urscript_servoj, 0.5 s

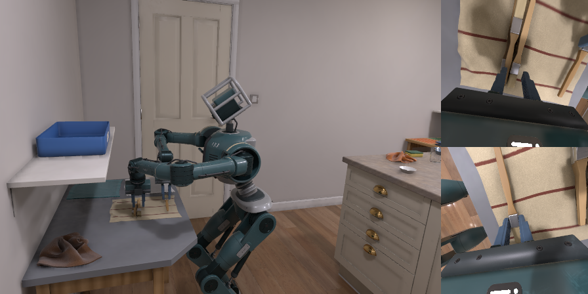R joints 90 37 -99 126 83 -70 6, 338 -55 792, 3 22 -97, 99 -11 0, 19. L joints 93 24 -99 89 99 -72 -30, 483 33 809, -1 -20 -98, -100 6 0, 32. Torso joints 265. Base. Camera 565 1397 1426, -32 -92 -24, -95 32 4
servoj([1.5673, 0.6391, -1.7306, 2.1953, 1.4461, -1.2174, 0.1082]) # right
rq_move(211) # right
servoj([1.6178, 0.4140, -1.7209, 1.5522, 1.7213, -1.2633, -0.5187]) # left
rq_move(181) # left
set_torso([0.265])
set_base([0.000, 0.000, 0.0000])

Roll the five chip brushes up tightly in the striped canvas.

servoj([1.5873, 0.6358, -1.6985, 2.1020, 1.5210, -1.2382, -0.0082]) # right
rq_move(221) # right
servoj([1.6578, 0.4381, -1.7483, 1.5432, 1.7205, -1.2475, -0.3269]) # left
